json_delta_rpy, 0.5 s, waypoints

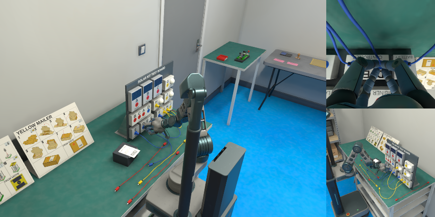R 519 -281 83, 82 2 -57, 38 72 58, 12, tips 0 -15 157, 12 0 158, 0 16 157, -16 0 158. Base. Camera -444 914 1214, 49 -69 -53, -80 -60 4

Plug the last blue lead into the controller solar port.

{"arm": {"position": {"x": 13.5, "y": 2.2, "z": -0.4}, "rotation": {"roll": 0.0, "pitch": -0.4, "yaw": 0.0}, "grip": 0.00, "thumb": {"thumb_x": 0.0, "thumb_y": 3.0, "thumb_z": 0.6}, "index": {"index_x": -8.9, "index_y": 0.0, "index_z": -3.3}, "middle": {"middle_x": 0.0, "middle_y": -0.3, "middle_z": -0.1}, "ring": {"ring_x": -0.5, "ring_y": 0.0, "ring_z": 0.0}}, "base": {"forward": -0.1, "left": 0.0, "turn_left": 0.0}}
